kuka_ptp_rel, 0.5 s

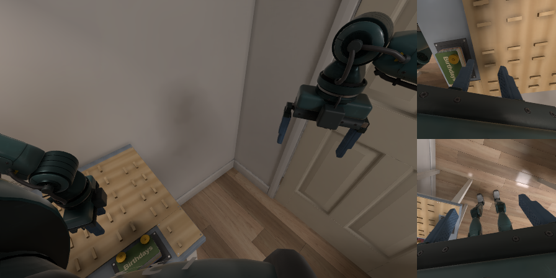R joints 97 25 -86 93 -83 97 -111, 463 -74 335, 0 0 -100, 0 -100 0, 110. L joints -18 114 -32 139 -116 40 -173, 218 369 133, 1 0 -100, 78 63 0, 44. Torso joints 500. Base. Head 20 43. Camera 107 29 628, 69 25 -68, 34 -94 0

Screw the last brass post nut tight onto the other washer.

L: PTP_REL {A1 -2.29, A2 3.70, A3 0.63, A4 -0.46, A5 0.27, A6 -4.13, A7 1.11}
